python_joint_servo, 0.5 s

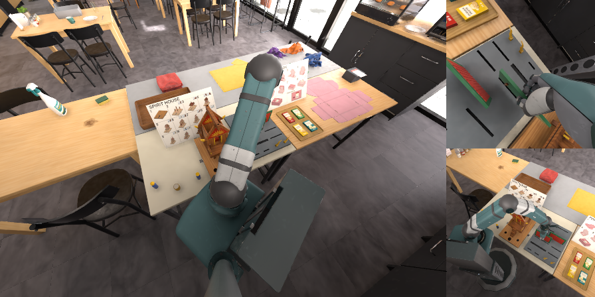R joints 71 44 97 39 127, 252 -515 139, 57 -19 -80, -76 25 -60, 0, tips 20 61 115, 23 75 97, 5 76 103. Torso joints 726. Base. Head -51 58. Camera -16 119 864, 34 -41 -85, -77 -63 0
arm.servo_j([1.246, 0.774, 1.687, 0.680, 2.214])
arm.gripper.move(0.000)
arm.move_thumb(0.020, 0.061, 0.115)
arm.move_index(0.023, 0.075, 0.097)
arm.move_middle(0.005, 0.076, 0.103)
torso.move(0.726)
base.move(0.000, 0.000, 0.000)
head.move(-0.886, 1.012)

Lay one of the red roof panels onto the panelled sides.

arm.servo_j([1.257, 0.577, 1.673, 0.889, 1.825])
arm.move_thumb(0.024, 0.078, 0.101)
arm.move_index(0.023, 0.072, 0.098)
arm.move_middle(0.005, 0.074, 0.103)
head.move(-0.885, 1.012)
